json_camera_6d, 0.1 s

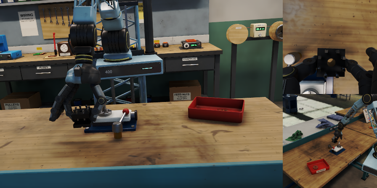R -197 73 911, 1 100 -6, -100 1 5, 40, tips 0 -33 175, 30 95 176, 0 30 178, -30 108 170. Base. Camera 410, -6 -95 -29
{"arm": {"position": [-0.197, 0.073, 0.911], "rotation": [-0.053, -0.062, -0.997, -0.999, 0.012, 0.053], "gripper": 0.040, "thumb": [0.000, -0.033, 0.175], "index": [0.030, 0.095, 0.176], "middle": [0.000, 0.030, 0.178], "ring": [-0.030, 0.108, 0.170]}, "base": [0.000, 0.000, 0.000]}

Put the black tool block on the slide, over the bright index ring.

{"arm": {"position": [-0.184, 0.025, 0.930], "rotation": [-0.050, -0.073, -0.996, -0.999, 0.007, 0.049], "gripper": 0.025, "thumb": [0.000, -0.005, 0.165], "index": [0.030, 0.094, 0.176], "middle": [0.000, -0.013, 0.158], "ring": [-0.030, 0.108, 0.170]}, "base": [0.000, 0.000, -0.001]}
